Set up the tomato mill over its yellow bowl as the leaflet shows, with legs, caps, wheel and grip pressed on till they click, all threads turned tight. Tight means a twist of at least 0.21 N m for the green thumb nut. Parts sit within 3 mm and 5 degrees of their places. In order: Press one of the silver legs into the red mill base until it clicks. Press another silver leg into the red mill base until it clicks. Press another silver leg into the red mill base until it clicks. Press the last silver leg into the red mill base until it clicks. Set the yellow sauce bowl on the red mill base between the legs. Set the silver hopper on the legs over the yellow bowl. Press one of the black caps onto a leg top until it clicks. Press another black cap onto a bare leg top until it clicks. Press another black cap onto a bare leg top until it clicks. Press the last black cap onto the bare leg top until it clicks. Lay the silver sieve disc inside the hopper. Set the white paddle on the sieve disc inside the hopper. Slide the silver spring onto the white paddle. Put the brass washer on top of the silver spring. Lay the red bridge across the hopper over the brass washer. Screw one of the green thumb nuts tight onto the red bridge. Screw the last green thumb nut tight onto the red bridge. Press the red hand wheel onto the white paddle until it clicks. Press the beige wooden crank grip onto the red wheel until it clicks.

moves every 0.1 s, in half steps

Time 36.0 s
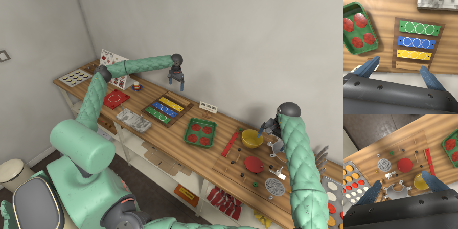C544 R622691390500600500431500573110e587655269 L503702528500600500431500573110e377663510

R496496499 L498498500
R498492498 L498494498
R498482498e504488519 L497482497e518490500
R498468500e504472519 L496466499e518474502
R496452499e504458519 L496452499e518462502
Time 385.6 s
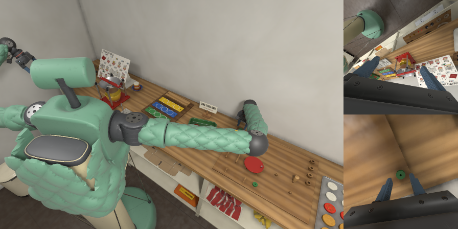C544 R628762481500600500432500574046e586664369 L255671536542591505488500599110e198665420

hold
R498508500
R498520498
R498530498
R500532500
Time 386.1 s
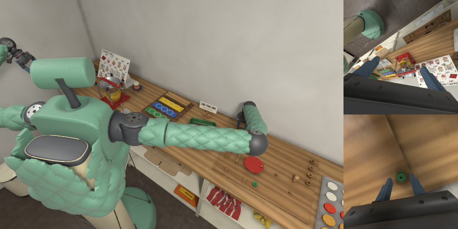C544 R627766480500600500432500574046e587664370 L255671536542591505488500599110e198665420

R500526500
R500516498
R498504498
hold
hold
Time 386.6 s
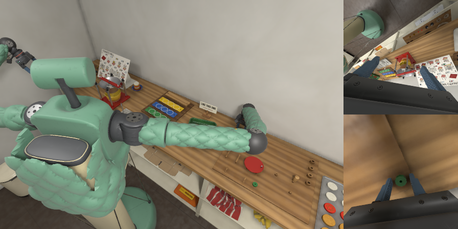C544 R627771480500600500432500574046e587665372 L255671536542591505488500599110e198665420

R498496498500500500460
R500498498500500500460
R500498500500500500460
R498496500500500500460
hold
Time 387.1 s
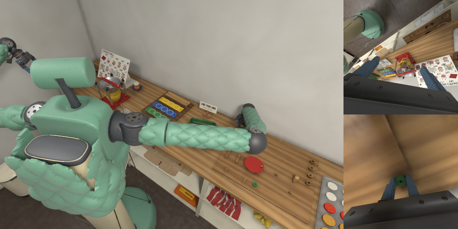C544 R627771480500600500432500574028e587665372 L255671536542591505488500599110e198665420

hold
hold
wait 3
R498482498
R498464500
R489442502502498500500
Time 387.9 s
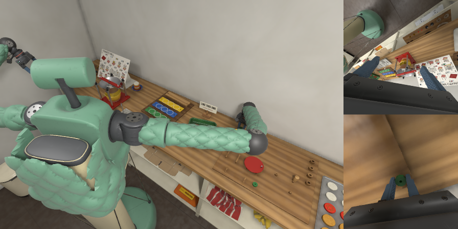C544 R627766481500600500432500574028e587664371 L255671536542591505488500599110e198665420

R474426509502496500500
R445428519500492500500
R418434529498488500500
R404442537500486500500
R402444536500486500500
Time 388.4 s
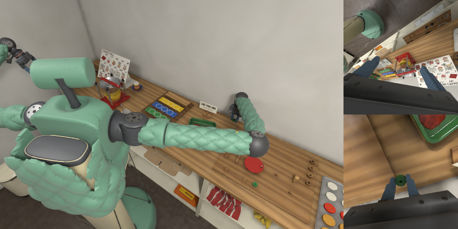C544 R609749488500600500426500567028e586663367 L255671536542591505488500599110e198665420

R404444537500486500500
R406444535500486502500
R405446533500484502500
R403446534500484500500
R402450536500486500500
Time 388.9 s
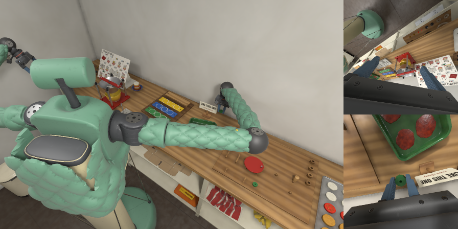C544 R584735497501600500417501556028e587662371 L255671536542591505488500599110e198665420

R400456538500488502500
R397468539500488502500e504498556
R398482537500486500500
R395486539500484500500
R394488538500484502500
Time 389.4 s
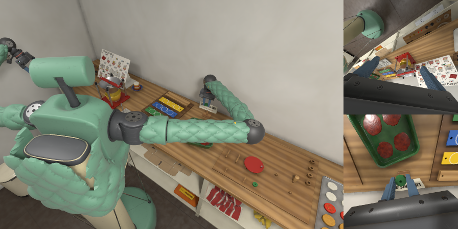C544 R560730507501600500411501547028e588663384 L255671536542591505488500599110e198664419

R393486540500486502500
R395486539500486500500
R394486538502486500500
R396486537502486500500
R396486537500486502500
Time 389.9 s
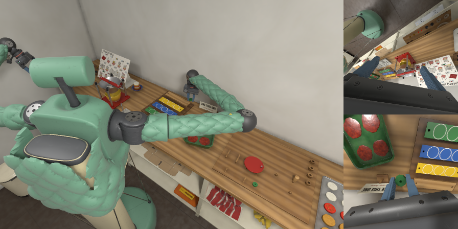C544 R531726518500600500406500534028e587666405 L255671536542590505488500599110e198665419

R397488539500486502500
R397488539500486500500e479436606 Le498496510
R395486539500486500500e474428609 Le501504513
R382480542500484500500e465432623
R371478546500484500500
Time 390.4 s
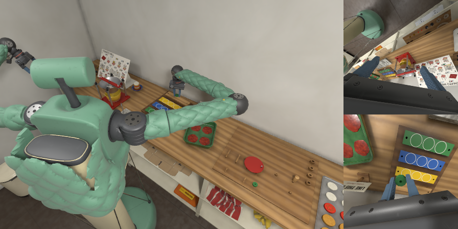C544 R500723530500600499402500520028e582659429 L254670535542591505487500599110e198665419

R382482544500484500500
R395490539500486502500
R397488539502486500500e449494606
R400486538502486500500e446490601
R398484537502486502500e440492600
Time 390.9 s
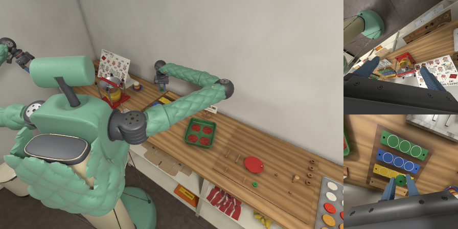C544 R472720541500600500400500508028e569655457 L255671536542591505488500599110e198665419

R394486536500486502500e433496600
R395486539500486500500e427492599
R397486539500486500500
R395484539502486500500
R396486537502486500500
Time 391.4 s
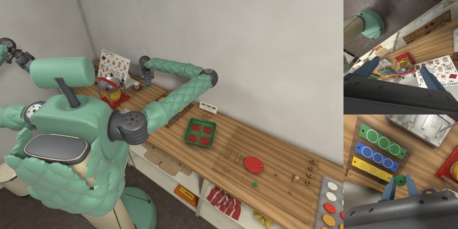C544 R444717552500600499400500495028e551653481 L254671536542590505488500599110e198666419

R398486537502486500500
R395486539500486500500e407496582
R397486539500486502500e404492575
R395486539502486502500
R396486537502486500500
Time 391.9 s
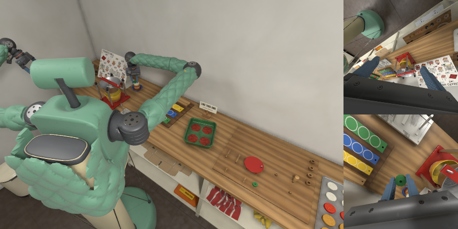C544 R418715562500600499401500483028e528652500 L254671536542590505488500599110e198666419

R396482537502486500500
R398486537500486500500
R400488538500486500500
R398486537502486500500
R398486537502486502500e384498545
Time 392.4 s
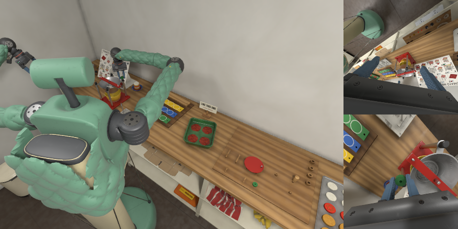C544 R390712573501600499404500470028e502651514 L254671536542590505488500599110e198666419

R395484539502484502500
R397484539502484500500
R396490537502486500500
R396490537502488500500
R397496539502488500500
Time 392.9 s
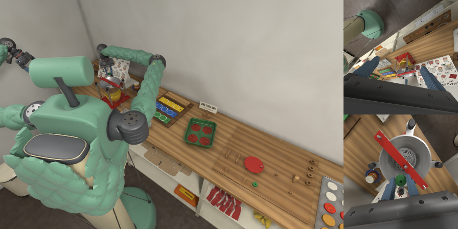C544 R359709586500600499410500457028e473650522 L254671536542590505488500599110e198666419

R400498538502486500500
R406500535502486500500
R418502529502488500500
R440504522502492500500
R465506513
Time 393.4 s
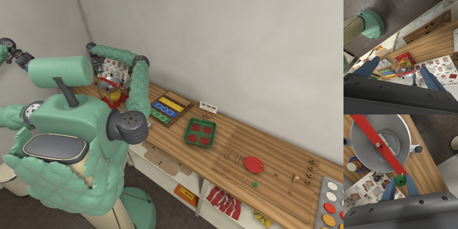C544 R337710594501600499414500448028e445652524 L254671536542590505488500599110e198665419

R487502505
R498498500
R504496499500500502500
hold
hold
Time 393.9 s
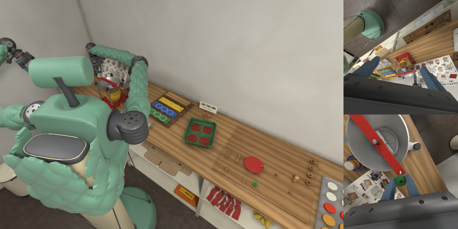C544 R336711595500600499415500448028e442653523 L255671536542591505488500599110e198665419

R501502496
R501506496
R503508497
R503508497
R503508497
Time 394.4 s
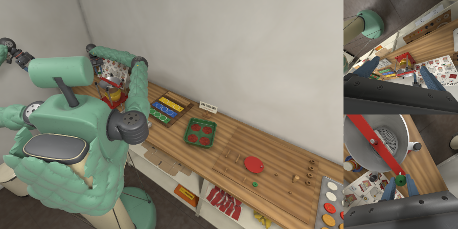C544 R336714595500600499415500448028e442654524 L254671536542590505488500599110e198665419

R503508497
R503508497
R503508497
R503508497
R503508497
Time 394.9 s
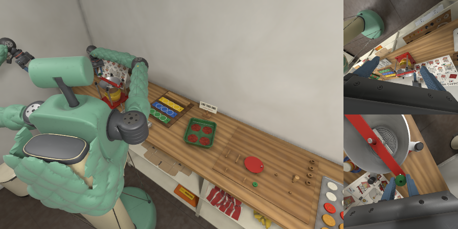C544 R336717595500600499415500448028e443656524 L254671536542590505488500599110e198665419

R503508497
R503504497
R503504497
R500502498
R501504496
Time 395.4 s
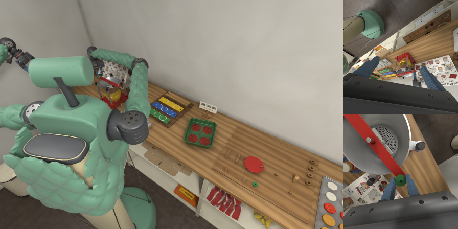C544 R336718595500600499415500448028e442657524 L254671536542590505488500599110e198665419

R501508496
R503510497
R503508497
R503508497
hold
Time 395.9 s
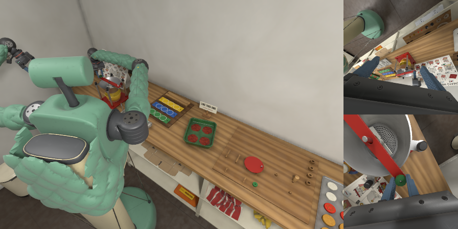C544 R336722595500600499415500448028e443659524 L254671536542590505488500599110e198665419

R503500497
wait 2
R501498496500544500504
R501498496500592500500
R501498496500612498500
R503498497500614498500
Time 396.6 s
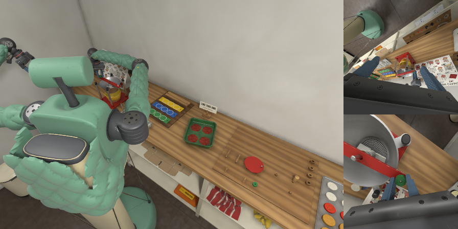C544 R336722595500600499400500498028e442658524 L254671536542590505488500599110e198665419

R503498497500614498500
R501498496500612498500
R503498497500612498500
R501498496500612498500
R501498496500612498500
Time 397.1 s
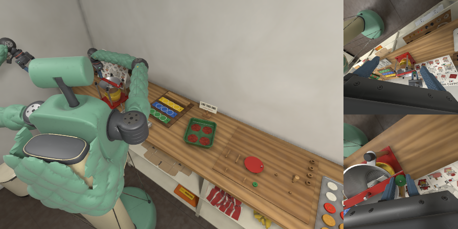C544 R336722595500600499447501585028e442657524 L254671536542590505488500599110e198665419

R501498496500614498500
R501498496500610500500
R503498497500612500500
R503498497500612500500
R501498496500616498500
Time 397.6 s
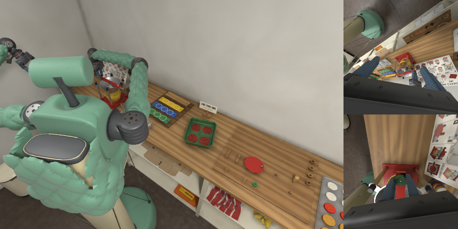C544 R336722595500600499546500589028e442656524 L254671536542590505488500599110e198665419

R501498496500612498500e468498497
R501498496500612500500
R501498496502612500500
R503498497500614498500
R503498497500612498500
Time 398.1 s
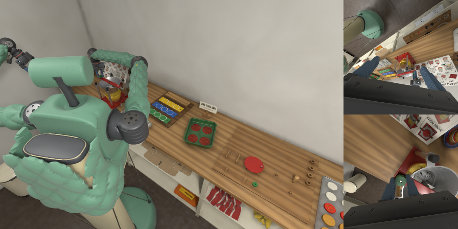C544 R336722595500600499600500506028e442653523 L254671536542590505488500599110e198665419

R501498496500612498500
R501498496500612498500
R501498496500614498500
R503496497500614498500
R503496497500614498500
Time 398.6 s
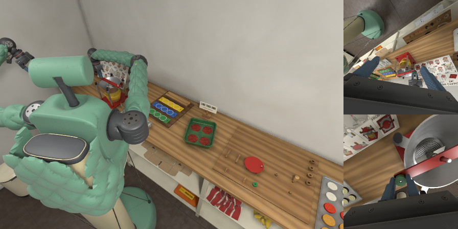C544 R336722595500600500556500417028e441651523 L254671536542590505488500599110e198665419

R501496496500612498500
R501496496500604500510
R501496496500568500500
R503496497500526500500
R502496498
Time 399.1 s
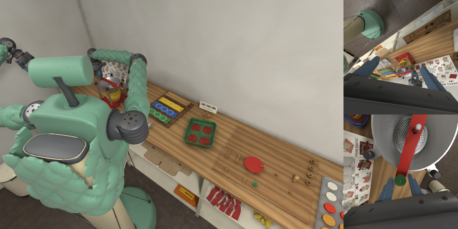C544 R336722594500600500488500401038e441649523 L254671536542590505488500599110e198665419

R502496498500492500500
R503496497500456500500
R503496497500416500500
R503498497500396502500
R503498497500394502500
